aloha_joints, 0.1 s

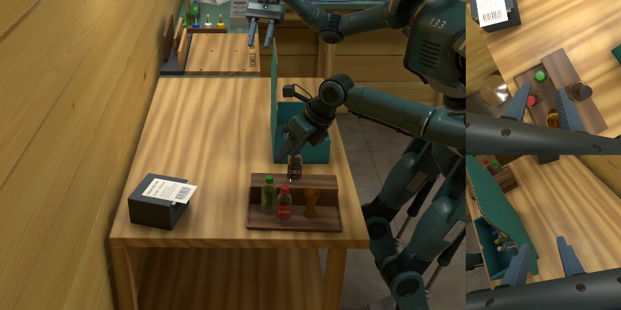R joints 52 43 -18 95 -95 97 -31, 527 -238 256, 29 60 -74, 90 -44 0, 40. L joints 77 63 -73 103 -100 67 -11, 539 271 172, 43 -25 -87, -74 -65 -18, 38. Torso joints 425. Base. Camera 798 1414 874, -10 -85 -52, -99 12 -1
[1.348, 1.094, -1.279, 1.800, -1.738, 1.175, -0.196, 0.35, 0.902, 0.747, -0.309, 1.659, -1.657, 1.686, -0.534, 0.36, 0.425, 0.000, 0.000, 0.000]

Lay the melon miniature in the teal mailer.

[1.290, 1.091, -1.267, 1.772, -1.762, 1.108, -0.070, 0.35, 0.896, 0.747, -0.308, 1.659, -1.659, 1.682, -0.537, 0.36, 0.427, 0.000, 0.000, 0.000]
